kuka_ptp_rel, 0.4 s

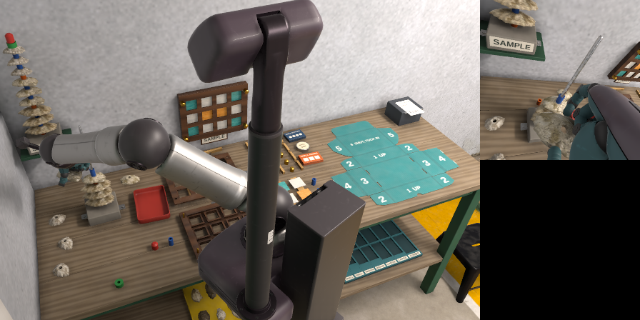R joints -60 49 -40 78 -10 44 96, 624 274 288, 19 17 -97, 65 -76 0, 29, tips 17 18 107, 16 77 108, 6 45 63, -10 43 57, -22 41 51. Torso joints 810. Base. Camera -425 540 1152, 57 -52 -64, -67 -74 1

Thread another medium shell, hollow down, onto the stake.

PTP_REL {A1 11.06, A2 -8.96, A3 7.66, A4 -1.90, A5 1.51, A6 -3.34, A7 -21.34}
GRIP(13.5)
